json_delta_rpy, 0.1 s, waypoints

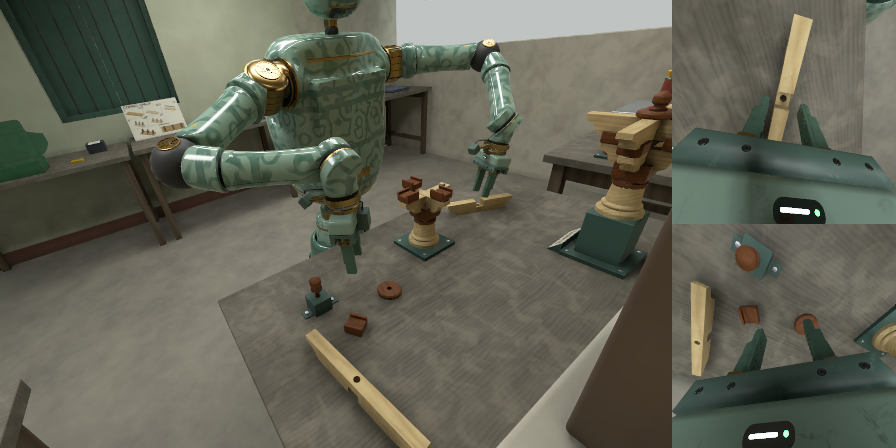R 407 -315 126, 5 4 -100, -56 83 0, 52. L 423 245 71, -12 -17 -98, -82 58 0, 40. Base. Camera 788 -667 510, -67 55 -50, 68 72 -11

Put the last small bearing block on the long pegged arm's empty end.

{"right": {"position": {"x": 43.1, "y": -51.7, "z": -52.9}, "rotation": {"roll": -2.2, "pitch": 2.9, "yaw": -10.1}}, "left": {"position": {"x": 0.2, "y": -0.1, "z": -0.2}, "rotation": {"roll": 0.2, "pitch": -0.2, "yaw": -0.8}}}
